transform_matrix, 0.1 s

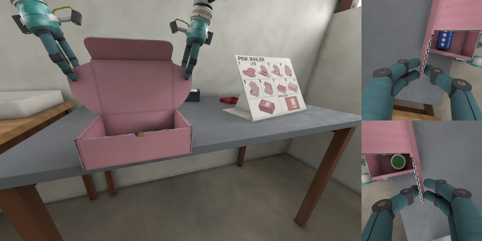R 615 -169 188, 3 25 -97, 99 -16 -1, 4, tips 0 -11 145, 12 11 146, -12 10 147. L 619 146 190, 3 -26 -96, -99 -15 1, 5, tips 0 11 145, 12 -11 146, -12 -11 147. Base. Camera 189 -26 201, 90 -26 -36, -28 -96 0
right matrix: 0.157 0.987 0.027 0.615 0.956 -0.158 0.247 -0.169 0.249 -0.013 -0.969 0.188; gripper: 0.004; thumb: 0.000 -0.011 0.145; index: 0.012 0.011 0.146; middle: -0.012 0.010 0.147
left matrix: 0.150 -0.988 0.029 0.619 -0.953 -0.152 -0.263 0.146 0.265 0.012 -0.964 0.190; gripper: 0.005; thumb: 0.000 0.011 0.145; index: 0.012 -0.011 0.146; middle: -0.012 -0.011 0.147
base: 0.000 0.000 0.000

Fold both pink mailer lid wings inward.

right matrix: 0.214 0.977 0.014 0.611 0.945 -0.210 0.250 -0.168 0.247 -0.040 -0.968 0.188; gripper: 0.000; thumb: 0.000 -0.009 0.145; index: 0.012 0.006 0.146; middle: -0.012 0.006 0.147
left matrix: 0.205 -0.979 0.021 0.615 -0.945 -0.204 -0.256 0.145 0.255 0.032 -0.966 0.191; gripper: 0.000; thumb: 0.000 0.006 0.145; index: 0.012 -0.006 0.146; middle: -0.012 -0.008 0.147
